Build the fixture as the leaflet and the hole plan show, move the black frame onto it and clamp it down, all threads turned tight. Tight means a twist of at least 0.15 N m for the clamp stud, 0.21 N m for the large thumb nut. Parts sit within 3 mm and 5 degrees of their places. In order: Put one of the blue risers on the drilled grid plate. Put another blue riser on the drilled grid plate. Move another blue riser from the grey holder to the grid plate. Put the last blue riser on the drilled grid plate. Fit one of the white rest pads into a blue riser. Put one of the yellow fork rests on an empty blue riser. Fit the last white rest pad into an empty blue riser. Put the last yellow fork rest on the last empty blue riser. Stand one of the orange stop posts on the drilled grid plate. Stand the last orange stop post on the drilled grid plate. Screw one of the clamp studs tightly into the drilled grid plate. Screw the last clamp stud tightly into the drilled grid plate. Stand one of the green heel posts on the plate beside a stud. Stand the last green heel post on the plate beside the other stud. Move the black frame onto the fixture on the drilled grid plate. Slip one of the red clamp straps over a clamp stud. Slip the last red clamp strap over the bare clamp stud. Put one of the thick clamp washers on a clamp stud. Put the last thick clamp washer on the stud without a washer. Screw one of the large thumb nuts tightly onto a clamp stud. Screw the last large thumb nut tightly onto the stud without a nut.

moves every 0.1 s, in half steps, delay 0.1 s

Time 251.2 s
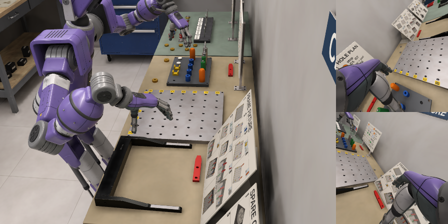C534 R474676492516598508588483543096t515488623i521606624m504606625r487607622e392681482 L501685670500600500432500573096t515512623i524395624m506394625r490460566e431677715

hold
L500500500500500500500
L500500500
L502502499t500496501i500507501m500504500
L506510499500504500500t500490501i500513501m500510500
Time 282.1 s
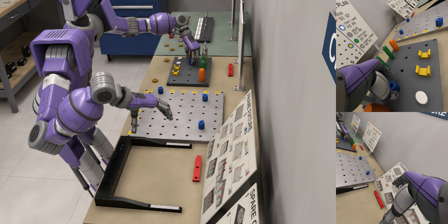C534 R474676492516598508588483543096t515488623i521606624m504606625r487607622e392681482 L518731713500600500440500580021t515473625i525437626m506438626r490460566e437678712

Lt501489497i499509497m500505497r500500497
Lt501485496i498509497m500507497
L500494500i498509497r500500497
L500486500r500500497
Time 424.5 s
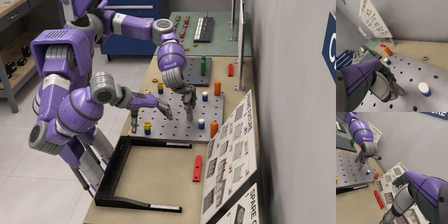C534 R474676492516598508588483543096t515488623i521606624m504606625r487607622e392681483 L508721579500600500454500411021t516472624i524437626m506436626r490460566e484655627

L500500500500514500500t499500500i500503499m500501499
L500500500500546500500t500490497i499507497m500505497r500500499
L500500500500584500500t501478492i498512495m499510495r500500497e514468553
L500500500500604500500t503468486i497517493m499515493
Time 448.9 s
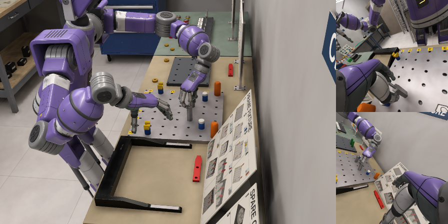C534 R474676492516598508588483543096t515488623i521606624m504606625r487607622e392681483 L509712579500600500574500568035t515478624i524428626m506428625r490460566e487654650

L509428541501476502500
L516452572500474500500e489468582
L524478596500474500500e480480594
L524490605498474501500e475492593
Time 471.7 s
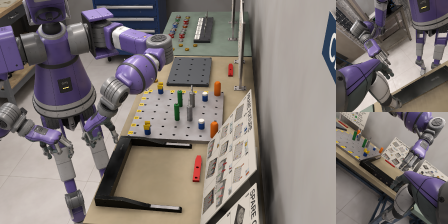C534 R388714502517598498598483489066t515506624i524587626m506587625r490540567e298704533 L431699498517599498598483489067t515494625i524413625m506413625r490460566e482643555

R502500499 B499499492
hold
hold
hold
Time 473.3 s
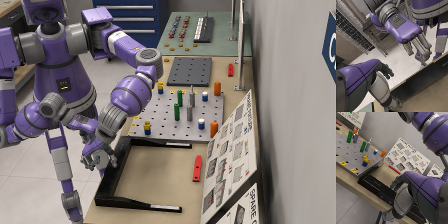C534 R422718522516599498598483485066t515506624i524587626m506587625r490540567e330716536 L431715485517599498597483485067t515494625i524413625m506413625r490460566e472653546

R578510544e551486476 L503530489
R554522530e532496495 L500528493
R529530517 L501524497
R510522505 L499514498
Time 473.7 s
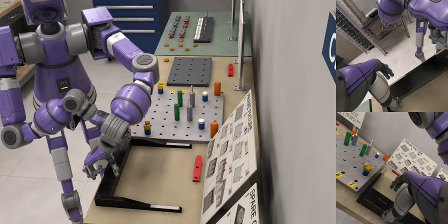C534 R438721530516599497597484485066t515506624i524587626m506588625r490540567e342714534 L432722482517599498597483485067t515494625i524413625m506413625r490460566e469656544

R503508501
hold
hold
R496516500t500503500i500498500m500497500 L498516501t500498500i500503500m500503500
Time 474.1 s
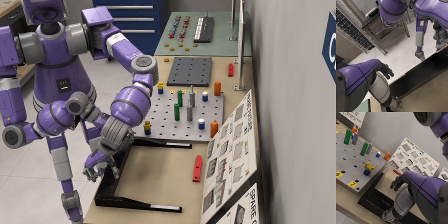C534 R439724531517599497597483485066t515506624i524587626m506588625r490540567e342715535 L431724482517598497597483485067t515494625i524413625m506413625r490460566e469657543

R495532503t500505500i500496500m500495500 L497532502t500496500i500505500m500505500
R497540502i500496500m500495500 L497540502t500496500i500505500m500505500e492514498
R500538500t500505500i500496500m500495500 L500538500t500496500i500505500m500505500
R500538500t500504500i500496500m500495500 L502538499t500496500i500505500m500505500
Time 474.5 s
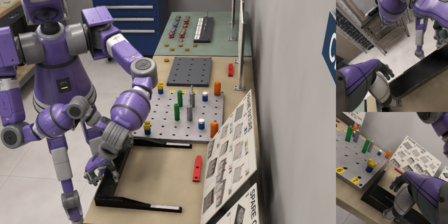C534 R439730532517599497597483485059t515510624i524584626m506583625r490540567e339716537 L431730482517598497597483485059t515491625i524417625m506417625r490460566e467660543

R500536500t500504500i500495500m500495500 L501536502t500496500i500505500m500505500
R500520500t500504500i500495500m500499500 L500518500t500496500i500505500m500505500
Rt500504500i500495500m500501500 Lt500496500i500505500m500505500
Rt500504500i500500499m500501500 Lt500501500i500505500m500505500
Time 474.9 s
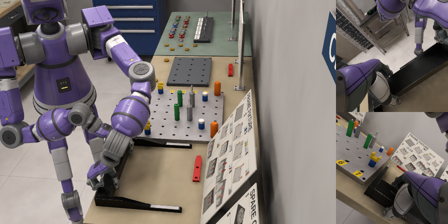C534 R439736531517599497597483485051t515514624i524580626m506580625r490540567e337717539 L431736482517598497597483485050t515487625i524423625m506423625r490460566e466663543

Rt500504500 Li500505500m500505500
Rt500504500 L500500500t500491499m500504499
Rt500504500 Lt502472495i499510498m500510497r500500498
Rt500504500i500500501 Lt503456487i498518495m499517493r500500497
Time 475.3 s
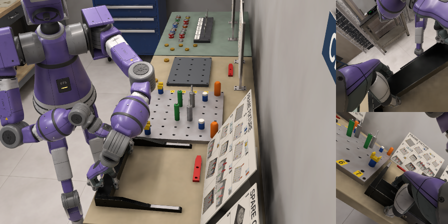C534 R439736532517599497597483485048t515518624i524581625m506581626r490540567e337717539 L431736482517598497597483485047t515488625i524426626m506426626r490460566e466664543

Rt500506499i500496500m500496499r500500499 Lt504454484i497521494m499520492
Rt501523494i499487499m500488497r500500497 Lt504454483i497524493m499523491r500500497
Rt503538486i498479496m499480494 Lr500500497
Rt504542482i498477495m499478493r500500497
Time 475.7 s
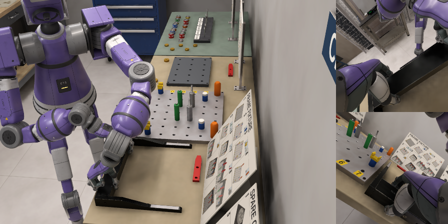C534 R439736532517599498597483485044t515520624i524580625m506580625r490540566e337717539 L431736482517599497597483485043t515484624i523427625m506427625r490460562e466664543

Rt505542482i498476495m499477493r500500497 Lr500500497
hold
Rr500500497
Rr500501497 Lr500499498
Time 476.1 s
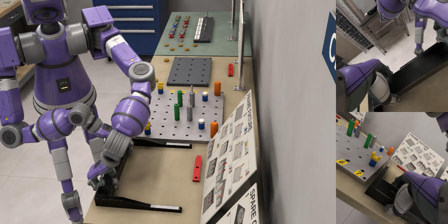C534 R439736532516599498597483485042t515522624i524579625m506579625r490540561e337717539 L431736482517599497597483485043t515484625i524427625m506427625r490460559e466664543

hold
R494486499r500501497 L496486498
R483462496499496498500 L492462495500496500500t505454483r500499499
R477438493498492497500 L490438492499492498500
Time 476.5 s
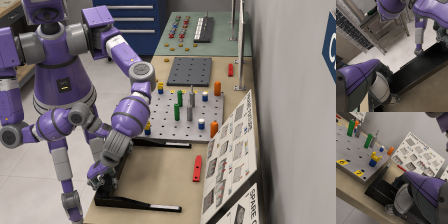C534 R438736532516599498598484485042t515522624i524579625m506579625r490541558e337717538 L431736482517599498597483485043t515484625i524426625m506426625r490459557e466664543

R472424493500490496500t505542482r500501499 L488426491499490498500
R469418495501490497500 L484422493501490497500r499499499e507456496
R465418493499490498500 L481422493499490498500e506454494
R458426488499488498500r500501499 L477426489499488498500e499460494
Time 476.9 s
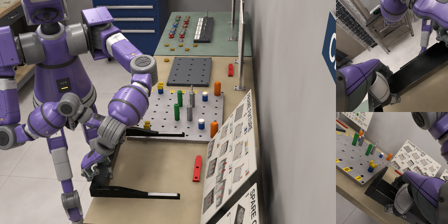C534 R432721530517599499598483493042t515522624i524579625m506579625r490542557e335713532 L428720480517599499598483492043t515484625i524426625m507426625r490457556e468657543

R446436484501484497500 L473438483502484499500e491468489
R438444475501476497500 L478446476502476499500e488470488
R434458465502468499500 L490460469499468498500e489476490
R435466455501464497500 L499466463499462498500e489478493
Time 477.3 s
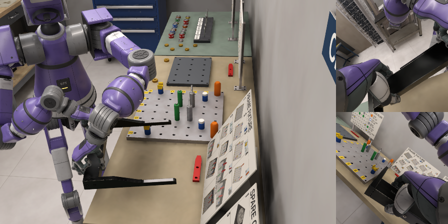C534 R420709525516599501598484508042t515522624i524579625m506579625r490543556e329708523 L424709476517599502598483507043t515484625i524426625m507426625r489457556e467650541

R436472453501462497500 L501476467501462497500e489482493
R436474450501462497500 L499476468499462498500e491482494
R435474448502462499500 L496474470499462498500e492482495
R437476447500462500500 L496478474499462498500e492480495
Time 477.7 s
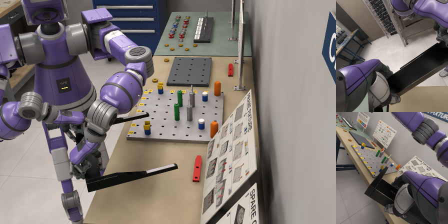C534 R406705515516599506592483535042t515522624i524579625m506579625r490543556e317699516 L424704468516599506592483535043t515484625i524426625m507426625r489457556e465646539

R439478446499462498500 L500480477499462498500e496480498
R443478446501462497500 L500476481499462498500e499478498
R446478446502462499500 L501478486501462497500e500478500
R450476446502462499500 L503478489501462497500e501474502
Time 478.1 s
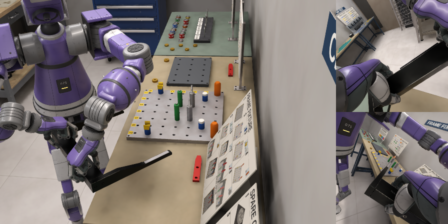C534 R394701503513599510578483560042t515522624i524579625m506579625r490543556e312692510 L424701463513599510578483560043t515484625i524426625m507426625r489457556e464643539

R456478447502462499500e506458468 L503478493501462497500e502472503
R466480455502468499500e502450468 L502480496502468499500e503474505
R472482466500474500500e499452472 L502482499500474500500e502478503
R481486477500482500500e498466482 L501486502501482497500e502484503
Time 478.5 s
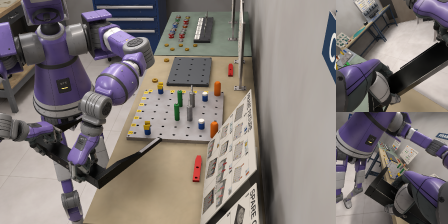C534 R385698492511599514560483578042t515522624i524579625m506579625r490543556e313683504 L424698462510599514561483578043t515484625i524426625m507426625r489457556e465638540

Re500484493 Le498492501
L501494502502498499500
R499494503
L498494501
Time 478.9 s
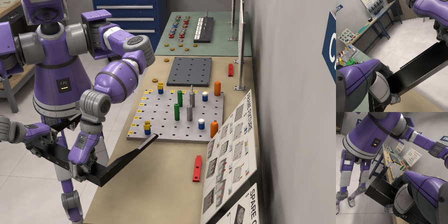C534 R383697490510599514556483581042t515522624i524578625m506579625r490543556e313679502 L425698462510599514556483581043t515484625i524426625m507426625r489457556e466637540

L498492501 B500500502
B501500506
B502500513
B503499520
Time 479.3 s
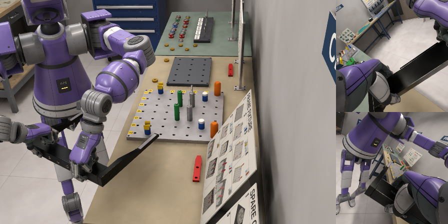C534 R385698490509599514555483582042t515521624i524578625m506579625r490543556e314679501 L426697462510599514555483582043t515484625i524426625m507426625r489457556e466637541

B504499527
B505499534
B506499540
B507499546
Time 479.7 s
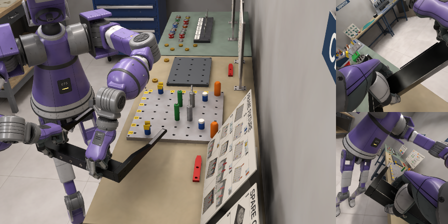C534 R394698489508599514548483586042t515521624i524578625m506579625r490543556e322679495 L438698465508599515548483586043t515484625i524426625m507426625r489457556e470637547

B508498552
B508498557
B509498562
B510499566
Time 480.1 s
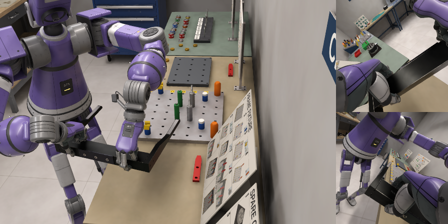C534 R412698491505599516533483593042t515521624i524578625m506579625r490543556e339679485 L460698474506599516533483593043t515484625i524426625m507426625r489457556e478637559

B510499570
B511498573
B511498577
B512498579
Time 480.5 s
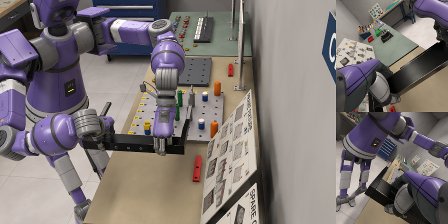C534 R436698497502599516512483598042t515522624i524578625m506579625r490543556e365679475 L485698491502599517512483598043t515484625i524426625m507426625r489457556e484637577

B512498583
B512498582
L498492501502500499500 B512498583
B512498583
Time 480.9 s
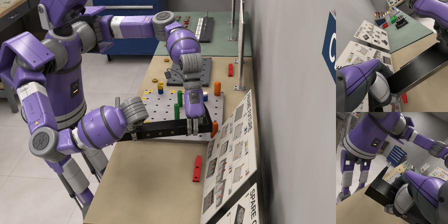C534 R460698510498599516487483598042t515522624i524578625m506579625r490543556e396679472 L510698517498599517487483598043t515484625i524426625m507426625r489457556e487637600

B513498584
B512498581
B512498580
L497492502502500499500 B512498578
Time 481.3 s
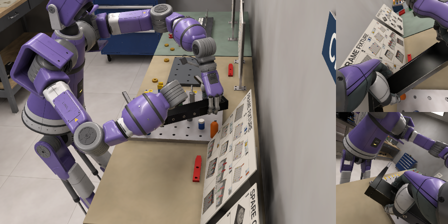C534 R481698529493599515463483591042t515522624i524578625m506579625r490543556e429679476 L527698548494599516463483591043t515484625i524426625m507426625r489457556e484637623

B511498577
B511498574
B510498570
B510499565
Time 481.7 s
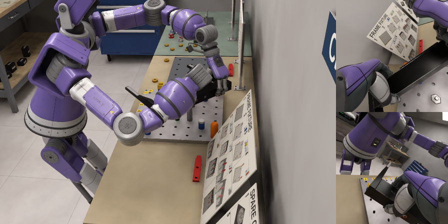C534 R494698551490599513443484580042t515522624i524579625m506579625r490543556e457679487 L535698580491599514443483580043t515484625i524426625m507426625r489457556e476637643

B509499560
B508498557
B507498551
Rt506542483i497476494m500478493 B507499544
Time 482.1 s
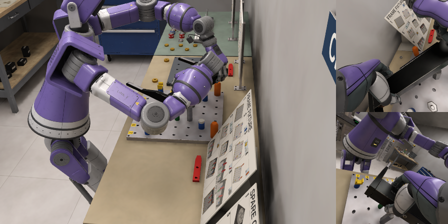C534 R501698569488599511429484569042t515522624i524579625m506579625r490543556e476679500 L536698605488599512429483569043t515484625i524426625m507426625r489457556e466637658

L499492498500500500500 B506499539
B505499533
B504499525
B503499519
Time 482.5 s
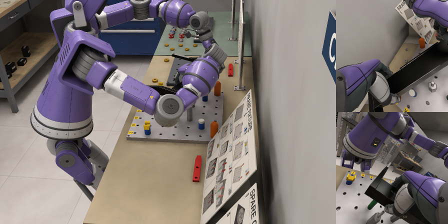C534 R504698581487599510422484561042t515521624i523579625m506579626r490543556e488679511 L535698621487599510422484561043t515484625i524426625m507426625r489457556e459637666

B501500512
hold
hold
hold
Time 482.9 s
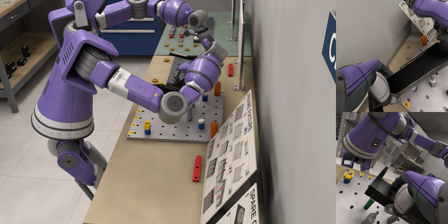C534 R505698585487599510420484558042t515521624i523579625m506579626r490543556e491679515 L534698625487599510420484558043t515484625i524426625m507426625r489457556e456637668

L499492498
hold
hold
R512494481500490500500e506486494 L498494492502490499500
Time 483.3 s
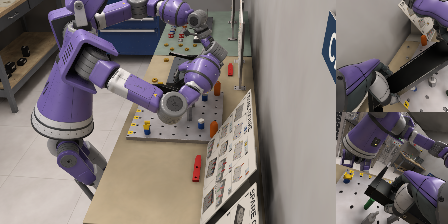C534 R505698584487599510420484558042t515521624i523579625m506579626r490543556e491679515 L534698625487599510421484558043t515484625i524426625m507426625r489457556e456637668

R526498463500480500500e512470493 L498496482502480499500
R537500449501472502500e515460493 L498498473500472500500
R543500443502468503500e518454498 L496498470500468500500
R545500444501466502500e520452506 L491502470501464502500
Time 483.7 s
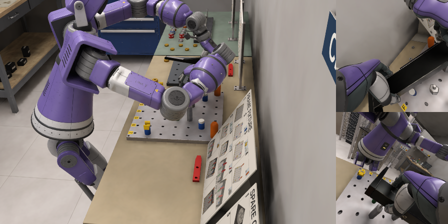C534 R511699576486599507412484544042t516521624i523579625m506578626r490543556e493674514 L534699621486599507412485545043t515484625i524426625m507426625r489457556e456635667

R544502450501466502500e522442510 L488502472501464502500
R538510463501470502500e521438515 L486508478501470502500
R533520470499474503500e519446523 L488522484499474503500
R523530484498482501500e513470525 L493532493499482503500
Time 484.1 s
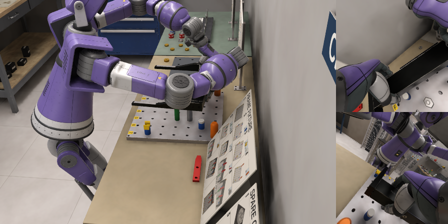C534 R520702567484599504404483522042t516521624i523579625m507579626r490543556e498663516 L532702615484599504404484523043t515484625i524426625m507426625r489457556e458631664

R515540493498490501500e506490522 L496542498501488502500
R509540499500494500500e506498522 L499540503501492502500
R507532500500496500500e504498521 L499534503
R503516501e502498515 L499516503501498502500
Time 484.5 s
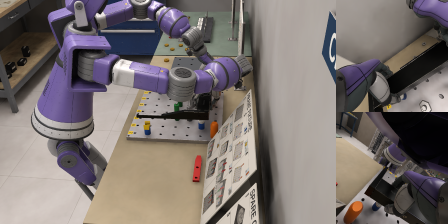C534 R524712565484599502402483515042t515521624i523578625m507578626r490543556e500659521 L531712615483599502403483515043t515484625i524426625m507426625r489457556e460635662

Re501498506
hold
hold
R496504498 L496502498
R496514493 L497514495
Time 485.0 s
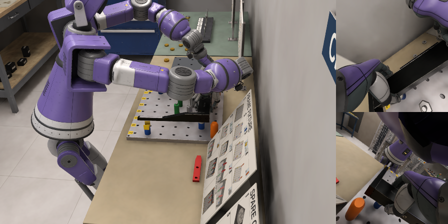C534 R524714565484599502402484514042t515521624i523578625m507578626r490543556e500659522 L531714615483599503403483514043t516484625i524426625m507426625r489457556e460636661

R497520495 L497520495
R498516497 L499516498500500500500
R500514500 L500514500
R502508499 L503510501
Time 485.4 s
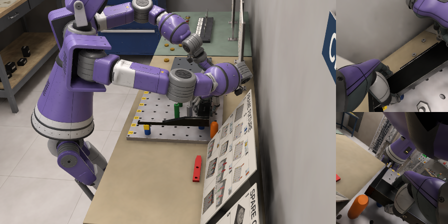C534 R524719564484599502402484514042t515521624i523579625m507578626r490543556e499662522 L531719614483599503403483515043t515484625i524426625m507426625r489457556e461639661

R502504499 L504504500
R501502497 L502502499
R499498498
hold
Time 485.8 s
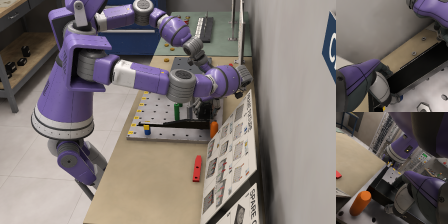C534 R525722564484599502402483514042t515521624i523578625m507578626r490543556e499663524 L532722614483599503403483515043t515484625i524426625m507426625r489457556e461642660

hold
R500494500 L500494500
R500492500 L500492500
L500494500
R499496498t504542483i499476494 L500496500
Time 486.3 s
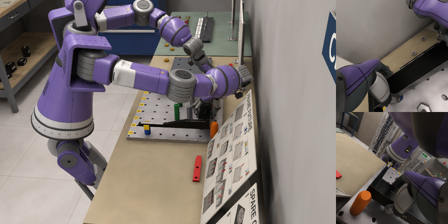C534 R525722564483599502402483514042t515521624i523578625m507578626r490543556e499663525 L532722614483599503403483515043t515484625i524427625m507426625r489457556e461642659

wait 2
R499504498t502523494i499488498m499489497 L498504501t502475495i499512498m499512497
Rt500501500i499500500m500499500 Lt499500500i500501500m500501500
R499502498t500499500i499501500m500501500 Lt500501500i500499500m500499500
R500502500t500499500i500502500m500502500 Lt500501500i500499500m500499500
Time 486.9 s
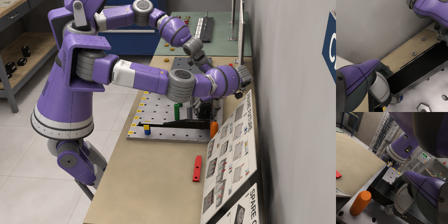C534 R524722564483599503402483514045t515519624i523579625m506579626r490543556e499663525 L532722614483599502402483515045t515486625i524426626m507425626r489457556e461642659

Rt500499500i500502500m500502500 Lt500501500i500498500m500498500
Rt500498500i500503500m500502500 L499500498t500502500i500497500m500498500
Rt500489500i500508500m500507500r500499504 Lt500507499i500492499m500492499r500501504
Rt500487499r500499505 Li499489499m500489499r500501505
